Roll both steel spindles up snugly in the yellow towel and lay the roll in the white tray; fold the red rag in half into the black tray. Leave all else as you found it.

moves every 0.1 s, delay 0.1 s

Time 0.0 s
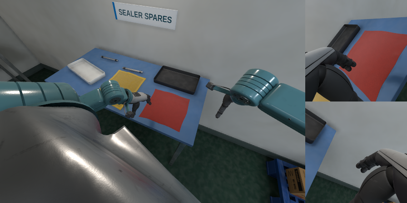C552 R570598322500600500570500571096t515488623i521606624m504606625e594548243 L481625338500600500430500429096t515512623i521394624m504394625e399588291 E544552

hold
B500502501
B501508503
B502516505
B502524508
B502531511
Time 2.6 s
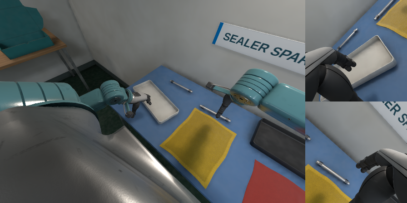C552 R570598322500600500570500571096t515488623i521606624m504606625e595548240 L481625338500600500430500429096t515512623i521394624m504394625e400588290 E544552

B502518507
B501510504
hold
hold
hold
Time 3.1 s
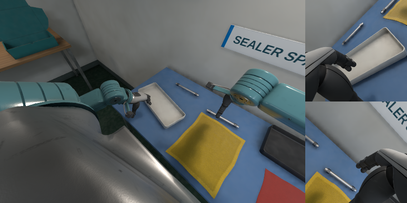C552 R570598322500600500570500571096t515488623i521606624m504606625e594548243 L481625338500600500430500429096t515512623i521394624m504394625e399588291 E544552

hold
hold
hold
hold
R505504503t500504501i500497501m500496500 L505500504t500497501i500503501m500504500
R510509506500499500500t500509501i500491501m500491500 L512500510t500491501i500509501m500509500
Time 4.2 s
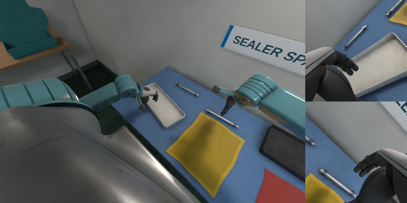C552 R581608329500600499567501574071t515504624i521590626m504591625e593553242 L494625348500600500431500428072t515497624i521410626m504409625e411594305 E544552

R538533522501496500500t500513500i500489500m500488500e484512511 L547500538t500488500i500511500m500512500
R532528519501497499500t500511500i500488500m500488500e481509513 L547500538t500489500i500512500m500512500
R525522515501498499500t500499500i500499500m500499500 L546500538501499499500t500492500i500505500m500505500
R515515509t500507499i500494499m500497499 L546499537t500498500i500506500m500505500
R508507505501499500500t500500499i500497500m500497500 L547499537t500497500i500503500
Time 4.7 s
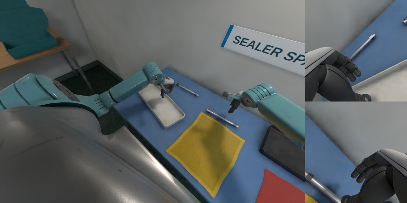C552 R599624339500600499563501578039t515519625i521574626m504574625e584559248 L518626368499600499432499427038t515480625i521427626m504427625e439597320 E544552

Rt500504500i500495500m500495500 L547500537t500498499i500504499
Rt500504500i500497500m500499500 L546501538501499499500t501489498i500508498m500504499
R500500501t501517497i500489498m500496499 L546501538t500499500i500501500m500501500
Rt500499500i500499500m500499500 L546500537500499499500i500498501
Rt500497501i500503501 L541500533i500496501m500498500
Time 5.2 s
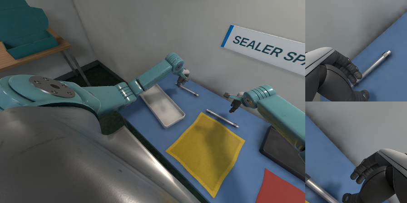C552 R601626340500600500562500578022t516530623i521565625m504570625e581560250 L545626389499600499433499426027t516474624i521433625m504431625e474585331 E544552

Ri500506501 L535501527501499499500m500499500
L525501520
L517501513
L509501507
hold
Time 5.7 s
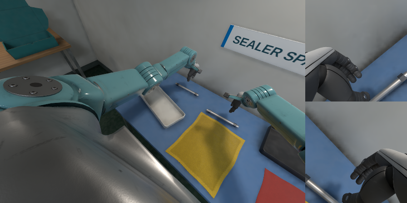C552 R601626340500600500562500578032t515523625i521570626m504570625e581560250 L559626401500600499433499425032t515476624i521430625m504430625e493566333 E544552

hold
hold
hold
hold
R500499500 L500499500
Re505502499 Le496511502
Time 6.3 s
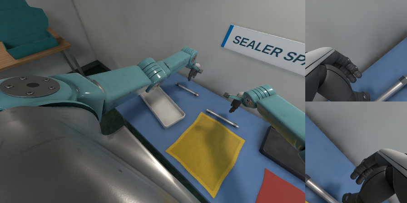C552 R601626340500600500562500578032t515523625i521570626m504570625e581560250 L560626401500600500433500425032t515476624i521430625m504430625e493566333 E544552

Re509504498 Le493519503
R500500500e512507498 Le492523504
Re513508497 Le493523505
Re513509498 Le494524505
Re513510498 L500498500e495524506
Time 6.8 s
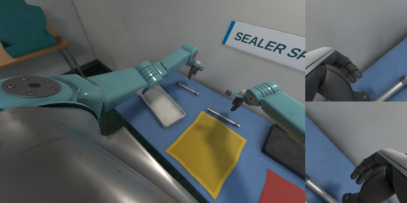C552 R600619339500600500562500578032t515523625i521570626m504570625e586557247 L559619400500600500433500425032t515476624i521430625m504430625e489571333 E544552

Re513511498 Le495524507
Re513511499 L500500500e496523507
Re511510499 Le498521506
R500500500e510509500 Le499518506
Re508508500 L500500500e499514505
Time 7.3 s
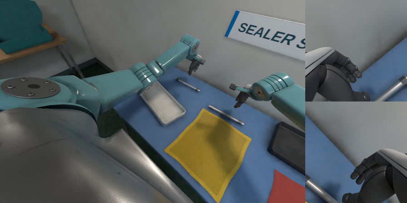C552 R598609336500600500562500578032t515523625i521570626m504570625e590552244 L556609397500600500433500425032t515476624i521430625m504430625e484572334 E544552

R500501500e506507500 Le500511504
Re504504500 L500501500
hold
hold
L500500500
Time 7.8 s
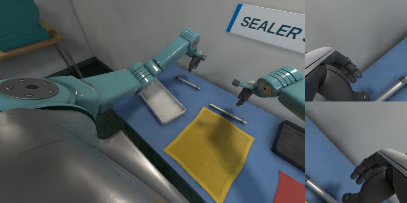C552 R596604335500600500562500578032t515523625i521570626m504570625e591549243 L555604396500600500433500425032t515476624i521430625m504430625e483571334 E544552

hold
hold
hold
E496499
E477497
E446493
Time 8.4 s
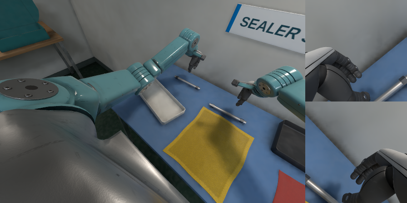C552 R595604336500600500562500579032t515523625i521570626m504570625e591550244 L553604396500600500434500425032t515476624i521430625m504430625e482571334 E544552

E412489
E387485
E378484
E387485
E412489
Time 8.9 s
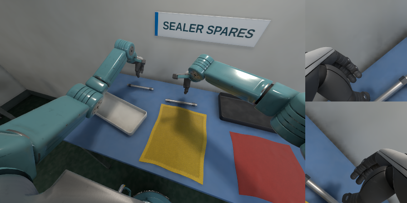C548 R523606373500600500509500600032t515523625i521570626m504570625e569551293 L455606400500600500486500401032t515476624i521430625m504430625e429573309 E510547

E448493
hold
hold
hold
hold
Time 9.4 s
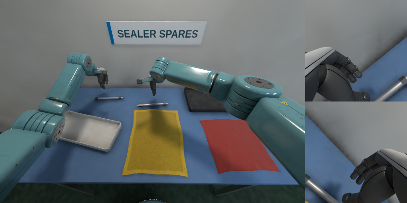C546 R497606375500600500491500600032t515523625i521570626m504570625e557551305 L425606390500600500504500400032t515476624i521430625m504430625e416573296 E500546

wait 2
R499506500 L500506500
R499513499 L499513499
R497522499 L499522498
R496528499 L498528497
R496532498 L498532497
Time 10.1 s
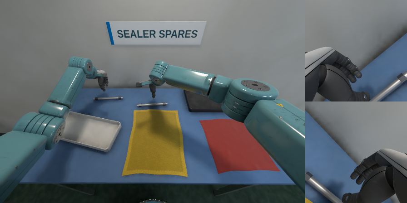C546 R496613375500600500490500600032t515523625i521570626m504570625e555556304 L424613389500600500504500400032t515476624i521430625m504430625e416577294 E500546

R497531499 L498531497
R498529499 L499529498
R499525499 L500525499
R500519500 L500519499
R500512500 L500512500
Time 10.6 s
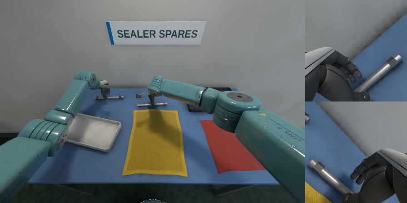C546 R495627374500600500490500600032t515523625i521570626m504570625e551562302 L424627388500600500504500400032t515476624i521430625m504430625e418580292 E500546

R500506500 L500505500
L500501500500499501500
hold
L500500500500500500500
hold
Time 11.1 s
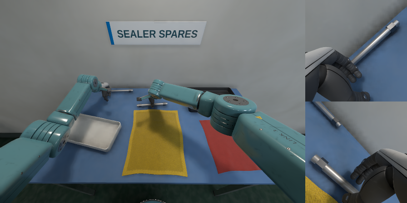C546 R495630374500600500490500600032t515523625i521570626m504570625e550564302 L424630388499600500505500400032t515476624i521430625m504430625e418580292 E500546

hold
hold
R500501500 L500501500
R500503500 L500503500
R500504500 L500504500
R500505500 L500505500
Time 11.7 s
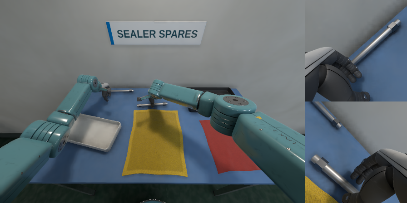C546 R495631374500600500490500600032t515523625i521570626m504570625e550565301 L424631388500600500505500400032t515476624i521430625m504430625e419581292 E500546

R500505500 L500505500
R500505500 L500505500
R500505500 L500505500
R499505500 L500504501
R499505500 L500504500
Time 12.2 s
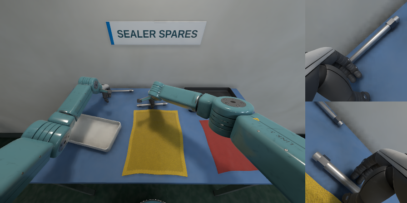C546 R495633374500600500491500600032t515523625i521570626m504570625e549566301 L424633388500600500505500400032t515476624i521430625m504430625e419581292 E500546

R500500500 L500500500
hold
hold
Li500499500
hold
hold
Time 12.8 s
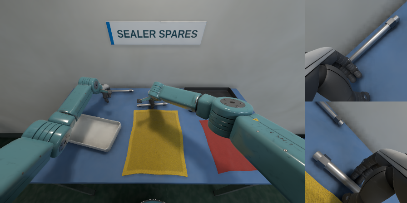C546 R495633375500600500490500600032t515523625i521570625m504570625e549566301 L424633388500600500505500400032t515477624i521430625m504430625e419581292 E500546

Rt500504500i500498500m500499500 L501496500
Rt500507500i500495500m500495500 L501492500
R500497500i500495500 L502486501
R500493500t500506500i500495500m500495500 L505482503
R500485500t500505500i500494500m500495500 L510480507502500500500
R500479499500501500500t500505500i500494500m500495500 L516481510502499500500
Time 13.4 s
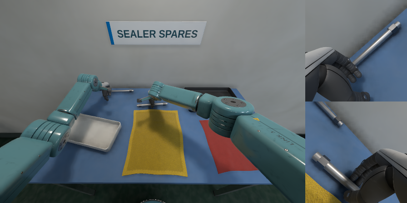C546 R495632374500600500490500600020t515530625i521565626m504565625e549565301 L425628389500600500505500400032t515477624i521429625m504430625e419580293 E500546

R501474496t500505500i500494500m500495500 L521484513502499500500
R501473492500501500500t500505500i500494500m500495500 L522486514502499500500
R502478482500502500500t500505500i500494500m500495500 L520489512502500500500
R503484471500503500500t500505500i500494500m500495500e523493502 L515491509502500500500
R504491461499505499500t500506500i500494500m500495500e525496499 L509495506
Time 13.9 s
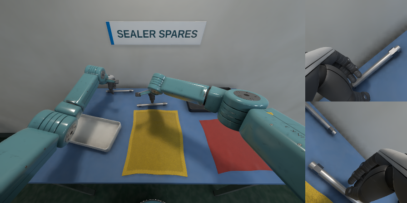C546 R495620370500600501492499600004t515537625i521556626m504558625e556561303 L435620395500600504506504400032t515477624i521429625m504430625e425574297 E500546

R505494455499506499500m500495500e522500498 L504498503
R505497455499505500500t500505498i500496498m500499499e519503497
R504498459499504500500t501512496i499491497m500497499e515503497
R503499469499504500500t501512496i499492497m500497499
R502499480t500505499i500496499m500499500
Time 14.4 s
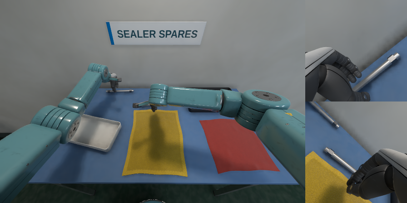C546 R498616347500600500502500600000t515543624i521552626m504552625e569561302 L437618397500600505506505400032t515477624i521429625m504430625e427572299 E500546

R501500490t501503499
Rt501503499i500499499
hold
hold
hold
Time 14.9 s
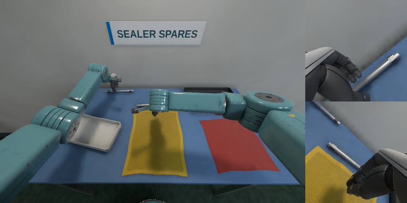C546 R498616343500600500503500600000t514541625i521550625m504551625e569561301 L437619397500600505506505400032t515477624i521429625m504430625e427572299 E500546

hold
Rt501504498
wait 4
R500499500i501500500 L500499500
Rt501505498e500501502 L500498500e498506500
R500499500e500503504 Le496511500
Ri500501500e501506505 Le495515501
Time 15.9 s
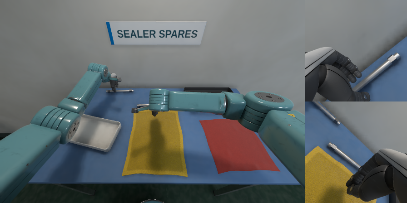C546 R498615343500600500503500600000t514541624i522549625m504551625e569561302 L437617396500600505506505400032t515477624i521429625m504430625e427573298 E500546

Rt500504499e501508506 Le494517502
Re501510507 Le494520503
Re501511508 Le494522504
Re500512509 Le494522505
Re500513509 Le494522505
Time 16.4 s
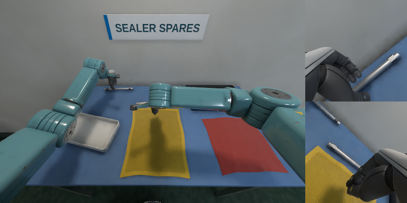C546 R498607340500600500503500600000t514541624i522549625m504551625e570557302 L437610393500600505506505400032t515477624i521429625m504430625e424574296 E500546

Re500512509 Le495521506
Re499511508 Le496519506
Re499510507 Le497516506
R500500500e499509506 L500500500e497513505
Re499507505 L500501500e498511504
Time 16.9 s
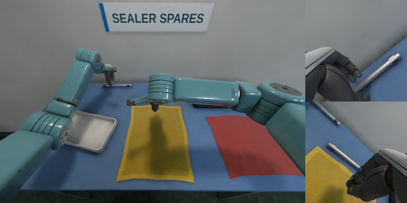C546 R498596335500600500503500600000t514541624i522549625m504551625e571553301 L437598388500600505506505400032t515477624i521429625m504430625e421574295 E500546

R500501500 Le499507503
hold
hold
hold
hold
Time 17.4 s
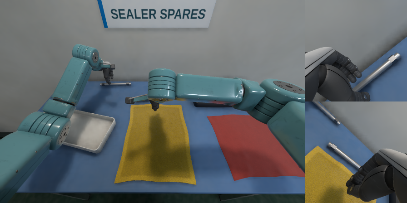C546 R498593334500600500503500600000t514541624i522549625m504551625e571552301 L437595387500600505506505400032t515477624i521429625m504430625e421573294 E500546

hold
hold
R499501505t500503498i501503500m500501500 L501502502
R498503511500499500500t500495500i502510502m500507501 L501503504
R498505518500498500500t500485500i502519502m500513501 L501503506
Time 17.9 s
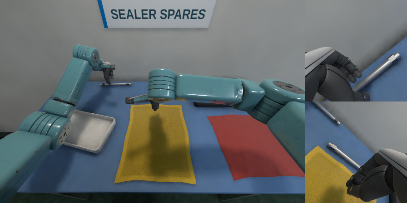C546 R498593335500600500503500600000t513540624i522549625m504552625e570552301 L437596387500600505506505400032t515477624i521429625m504430625e422573295 E500546

R498506524500497500500t500481500i501522501m500513500 L501504507
R497507527501497500500i500517499m500513500 L501505508
R497507528501497500500t501492500i499509498 L500505509
R497507528500497500500t501498500i499503499 L500505509499501500500
R497507528500497500500i499500499 L501505509
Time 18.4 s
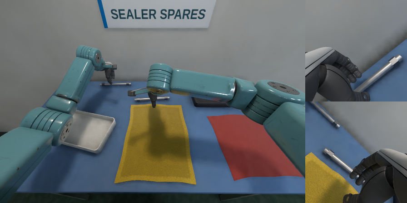C546 R497597348501600500498500600034t514522624i523572626m504570625e567553302 L437598391500600504506504400032t515477624i521429625m504430625e424569297 E500546

R497507528501497500500i499499500 L502504510
R497507528501497500500e489498502 L501505509
R497509526501497501500t501501500 L500507508
R497511522501497501500i499499500 L501510507499501500500
R498517513t501501501 L501516504
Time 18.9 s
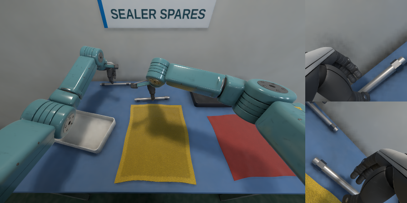C546 R495601362500600500492500600034t515522624i522571626m504571625e561553302 L438601396500600503505503400032t515477624i521429625m504430625e428564300 E500546

R499520506 L500520502
R500518502500500500500 L500519500
R500513501 L500513500
R500507500 L500507500
hold
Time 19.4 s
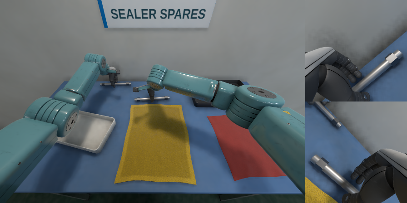C546 R495609365500600500491500600032t515523625i521570626m504571625e559557301 L438609397500600503504503400032t515477624i521429625m504430625e429565299 E500546

hold
hold
R500501500 L500501500
R500503500 L500503500
R500505500 L500505500
R500505500 L500505500
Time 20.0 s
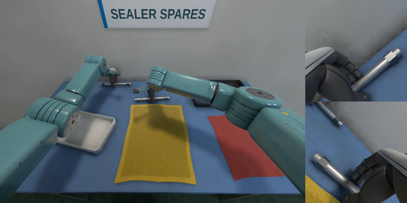C546 R495610365500600500491500600032t515523625i521570626m504571625e559557301 L438610397500600503504503400032t515477624i521429625m504430625e429565300 E500546

R500499500 L500500500
hold
hold
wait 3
Rt500504500i500497500m500497500 Lt500497500i500503500m500502500
Rt500506500i500494500m500495500 Lt500495500i500505500m500505500
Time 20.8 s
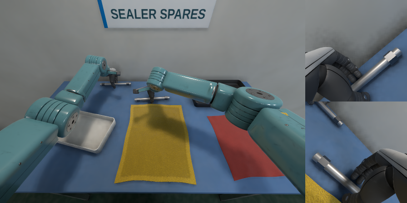C546 R495610365500600500491500600032t515523625i521570626m504571625e559558301 L438610397500600503504503400033t515477624i521429625m504430625e430565300 E500546

Rt500506500m500495500 Lt500495500i500505500
Rt500506500i500494500m500495500 Lt500495500i500505500m500505500
Rt500505500i500494500m500495500 Lt500496500i500505500m500505500
Rt500505500i500494500m500495500 Lt500496500i500505500m500505500
Rt500505500i500494500m500495500 Lt500496500i500505500m500502500
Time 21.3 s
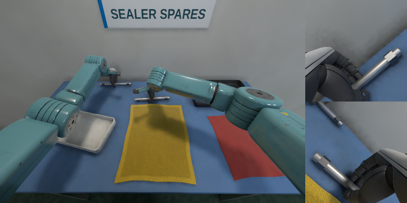C546 R495610365500600500491500600015t515531625i521561626m504563626e559558301 L438610397500600503504503400019t515470624i521437626m504437625e429565300 E500546

Rt500500499i500498500m500495500 Lt500496500i500506500m500499500
Rt500503499i500497499m500499499 Lt500495500i500506500
Rt500510497i500493497m500498498 Lt500496499i500503499m500502500
Rt501518495i500489496m500496498 Lt501489497i500506497m500505499
Rt502521493i499487495m500494498 Lt501483494i499510495m500507498
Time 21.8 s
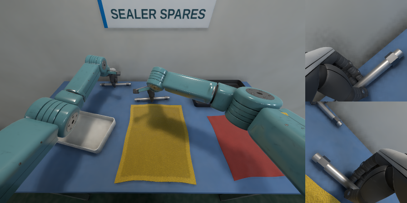C546 R495610365500600500491500600012t515533625i521559626m504560625e559558301 L438610397500600503504503400013t515468625i521441626m504438625e429565300 E500546

R500499500 L500500500t502482493i499512495
R500495500 L500495500t502481494i499513496m500506498
R500489500 L500489499t502482494
R500479500 L500479498
R500472497 L500472495i499513495
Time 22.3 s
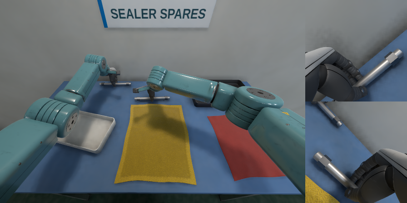C546 R495607365500600500491500600010t515534625i520559626m504560625e560556301 L438608396500600502504502400011t515466624i521441626m504440625e428565299 E500546

R501470490 L501469489
R501475481500501500500 L501474479
R501482467500502500500 L501481466
R502490456500502499500e516497499 L501488455499501500500
R502496448500502499500e516500498 L502493448499502500500
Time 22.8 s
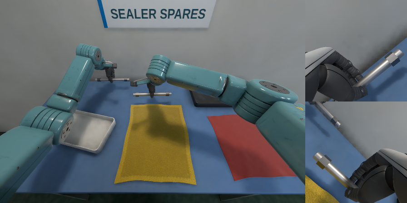C546 R495596357500600500493499600010t515534625i520559626m504560625e564552302 L438596388500600503504503400010t515466624i521441626m504440625e423572295 E500546

R502498445499503500500e512503497 L502495445499502500500
R502499444499503500500e508505497 L502497444499502500500
R502499443499503500500e504505498 L502497443
R502499444499503500500e499504500 L502497443498501500500
R502499447e495494502 L502496444498502500500
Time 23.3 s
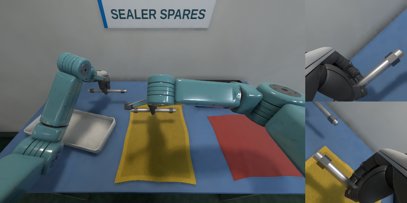C546 R496595326500600501498499600010t515534625i520559626m504560625e570555301 L439594356500600503501503400010t515466624i521441626m504441625e412591279 E500546

R502499455499502499500e493482505 L502496444498502500500
R501499464499502499500e491476505 L501496444e486512476
R501500478e493481504 L501497448498501500500e477504478
R500499489e496488502 L501497454498502500500e469495482
Re498494501 L502498466e471491488
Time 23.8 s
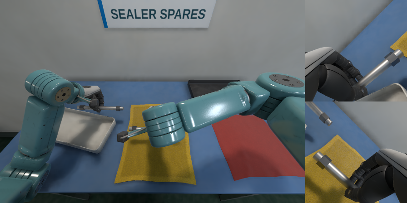C546 R497595308500600500501500600010t515534625i520559626m504560625e567546302 L440592328499600502498502400010t515466624i521441626m504441625e401595267 E500546

L501499478e479491493
L500499489e489495497
Le496498500
hold
hold
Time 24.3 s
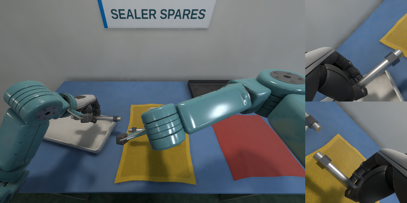C546 R497595307500600500501500600010t515534625i520559626m504560625e567546302 L440592320499600500497500400010t515466624i521441626m504441625e395592264 E500546

R500500500
Re500497499 L501500500e500498497
Re501494497 Le499495493
Re502492495 Le498491489
R501500499e502492494 L500500500e498489486
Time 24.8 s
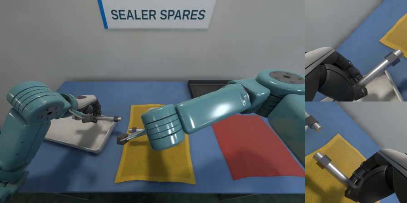C546 R497596308500600500501500600010t515534625i520559626m504560625e567546302 L440593320500600500497500400010t515466624i521441626m504441625e395593264 E500546

Re502490492 Le498487484
R500500500e501489492 Le499486483
Rt501519493m501494496e501488492 Le499484482
Re501487491 Le499483483
Re501487492 Le499483484
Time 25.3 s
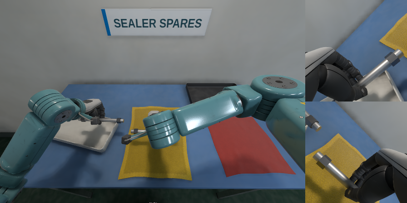C546 R497606312500600500501500600010t515534625i520559626m504560625e568550303 L441603325500600500497500400010t515466624i521441626m504441625e395595260 E500546

R500499499e500489493 L500499499e500485486
Re500490494 L500498500e500487488
Re500491495 L500498500e500489491
R500498500e500493496 Le500491493
Re500496497 L500498499
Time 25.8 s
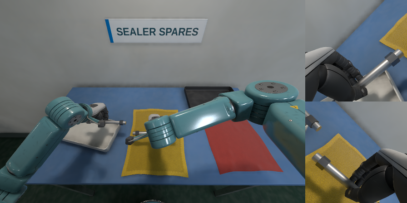C546 R497616316500600500501500600010t515534624i520559626m505560624e568554303 L440612329500600500497500400010t515466624i521441626m504441625e395597257 E500546

hold
hold
L500499500
hold
hold
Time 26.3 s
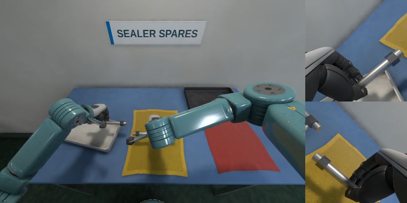C546 R497617317500600500501500600010t515534624i520559626m505560624e568555303 L440614329500600500497500400010t515466624i521441626m504441625e395597257 E500546

hold
B496499500
B484497501
B472494502
B467492502
B474494501
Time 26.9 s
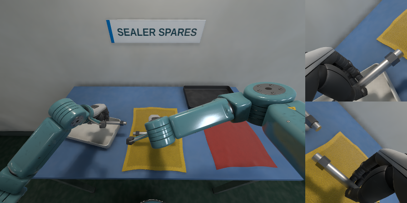C546 R497617316500600499501500600010t515534624i520559626m505560625e568555303 L441614329500600500497500400010t515466624i521441626m504441625e395597256 E500546

Rt503519493m500494498
hold
hold
Lt501482494
hold
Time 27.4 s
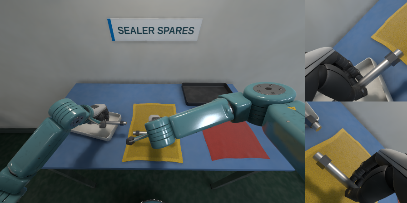C546 R497617316500600500501500600010t515534624i520559626m504560625e568555303 L440614329500600500497500400010t515466624i521441626m504441625e395597256 E500546

hold
R500500501
R500504500
R500510501
R499518502500501500500
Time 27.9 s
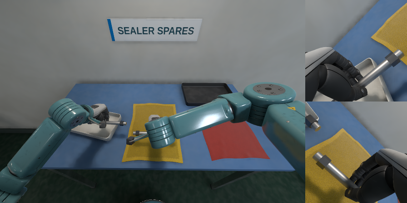C546 R497619317500600500501500600010t515534624i520559626m504560625e568557303 L440614329500600500497500400011t515466624i521441626m504440625e395597257 E500546

R499524503
R499524502
R500520501e497511497
R500514501e498505499
R500507501e498502499
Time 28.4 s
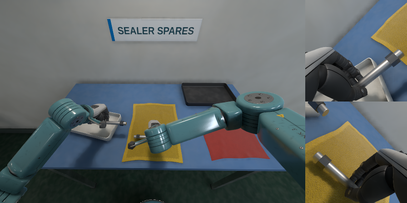C546 R497630318501600500502500600010t515534624i520559626m504560625e566563301 L440614329500600500497500400011t515466624i521441626m504440625e395598257 E500546

R500503500e499501499
Re500501500
hold
hold
hold
